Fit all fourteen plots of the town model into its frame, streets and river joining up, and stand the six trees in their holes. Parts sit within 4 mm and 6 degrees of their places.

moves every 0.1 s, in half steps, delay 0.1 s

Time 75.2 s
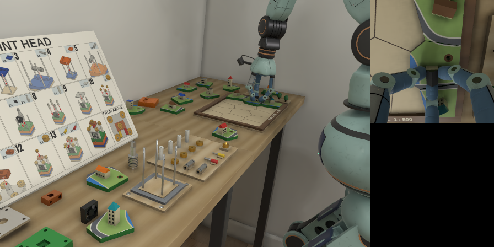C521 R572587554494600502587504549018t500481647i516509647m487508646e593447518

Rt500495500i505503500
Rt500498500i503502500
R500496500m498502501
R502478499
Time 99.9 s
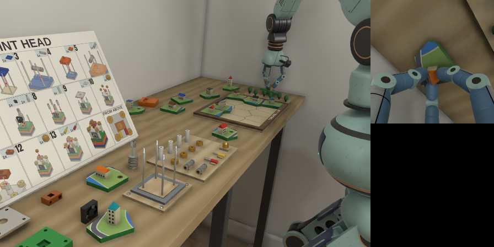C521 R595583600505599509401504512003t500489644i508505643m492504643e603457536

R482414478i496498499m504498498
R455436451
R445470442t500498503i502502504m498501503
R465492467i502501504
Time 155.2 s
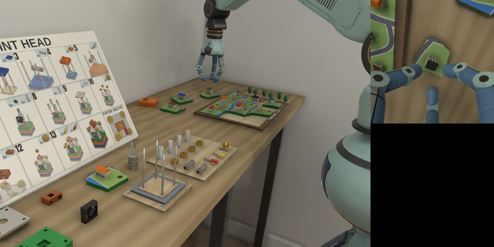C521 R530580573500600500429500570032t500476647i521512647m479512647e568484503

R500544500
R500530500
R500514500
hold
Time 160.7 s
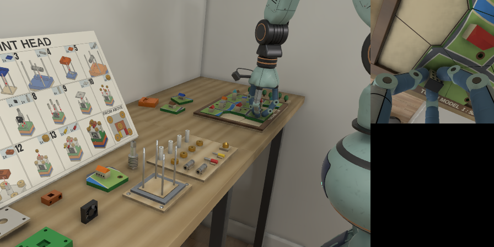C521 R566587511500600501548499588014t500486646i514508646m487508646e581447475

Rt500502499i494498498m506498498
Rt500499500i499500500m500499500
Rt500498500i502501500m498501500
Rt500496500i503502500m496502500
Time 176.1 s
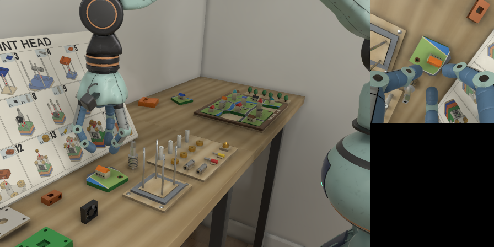C521 R465578407500600500414500552031t500476646i521512647m479511646e537470422

R497556500
R498542501500498500500
R500528500
R500514500
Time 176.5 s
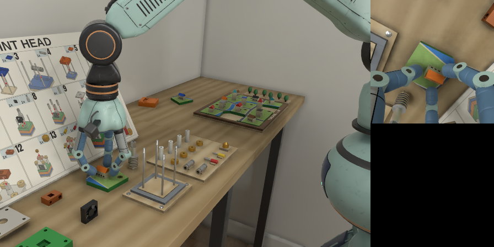C521 R464587407500600500413500549031t500476646i521512647m479511646e534474422

hold
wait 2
Rt500504500i496498500m504498500
hold
Rt500504500i496498500m504498500
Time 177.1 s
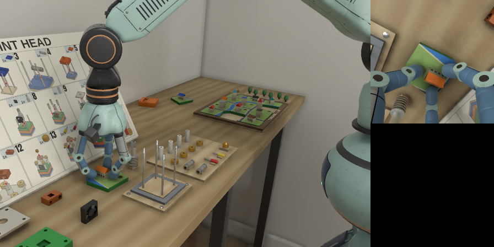C521 R464589407500600500413500549028t500478646i519511647m480511646e533475422

Rt500504500i495498500m504498500
Rt500504500i495498500m504498500
Rt500504500i495497500m504498500
Rt500504500i498498500m505498500
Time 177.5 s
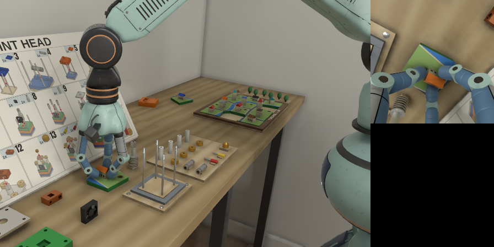C521 R464588407500600500413500549019t500483646i515509647m485508647e533475422

Rt500502499i496497498m504498498
Rt500505497i492495495m508496495
Rt500506496i489495494m510495494
R500488500m509495495
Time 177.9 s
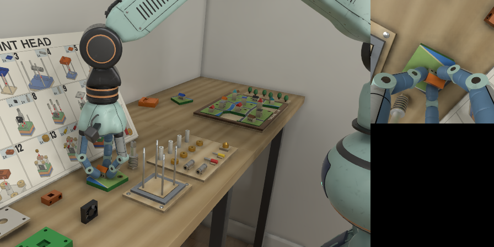C521 R464588407500600500413500549015t500484646i514507647m486507646e533475422

R500466500
R501436502500502500500
R503408503500506500500t500505498
R518404522500514500500
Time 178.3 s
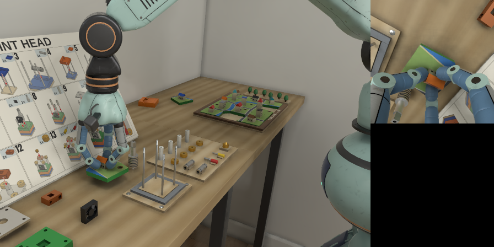C521 R464578407500600500414500550015t500485645i513507646m486507646e538468422

R540422552500522500500
R559450581500528500500
R569478594500532500500
R571496597502534499500
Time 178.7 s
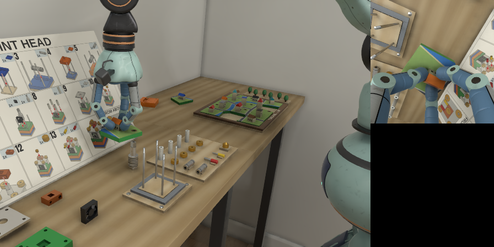C521 R472564417499600500422500562015t500485646i513507646m486507646e547457428

R573500595500536497500
R572500594500538497500
R571500597502540499500
R570500595502540499500
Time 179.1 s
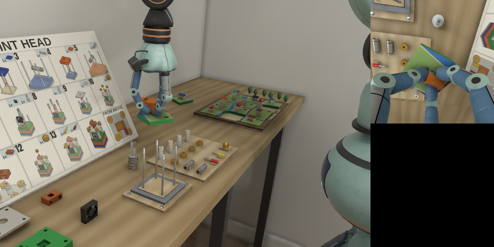C521 R489564439500600499442500582015t500485646i513507646m486507646e557447438

R570500592502542499500
R570500592502542499500
R569500594502542499500
R570502595502542499500
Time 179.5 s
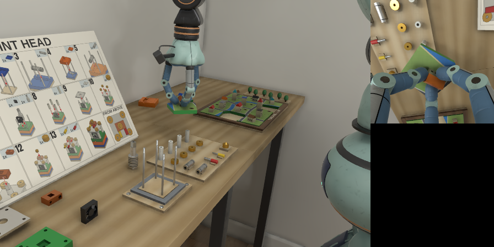C521 R506564462500600500474500597015t500484646i513507646m486507646e569441447

R570500595500542500500
R570500592500540500500i490497495m509497496
R570500595502538499500
R571500597502536499500
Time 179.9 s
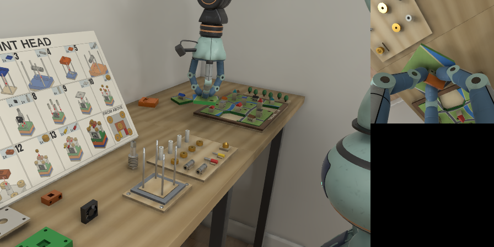C521 R520564480499600499502501600015t500485646i513507646m486507646e575439452

R571500597502534499500
R571508597502532499500
R570522595502530499500
R558546577502524499500
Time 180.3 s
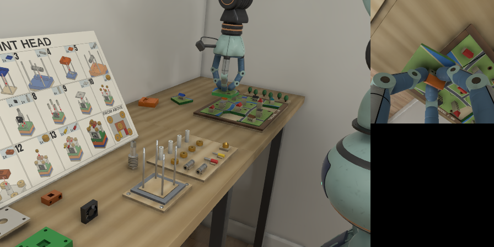C521 R538565504499600500531501595015t500485646i513508646m486507646e580440462

R531578544502516499500
R510584515502508499500
R501564504
R500538500
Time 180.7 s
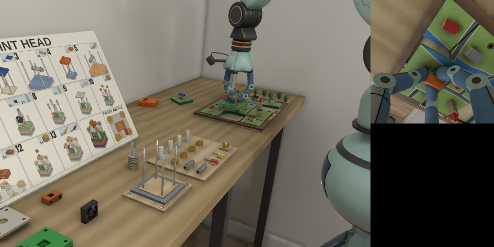C521 R545580512500600500541501591015t500485646i513508646m486507646e574448472

R500516497
hold
R500500500
Rm510497495
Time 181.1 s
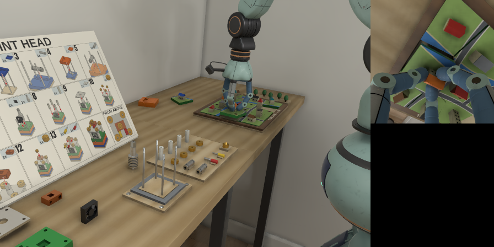C521 R545584512499600500541500591015t500485646i513508646m486507646e574449473

hold
hold
R497500500500498500500
R496500498500496500500
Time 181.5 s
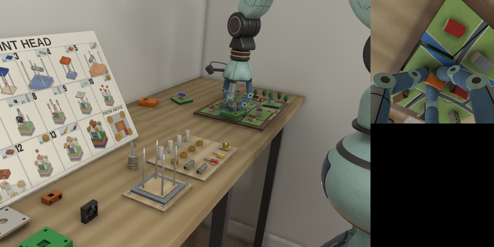C521 R545584512499600500540500591015t500485645i513508646m486507646e573449473

R497502500500496500500
R497504500
R500504500
R500504500
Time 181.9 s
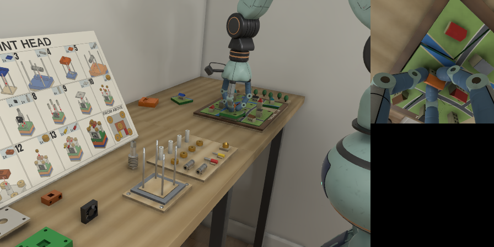C521 R544584512499600500539500592015t500485645i513508646m486507646e573449473

R500508500
R500510500
R500510500
R500508500
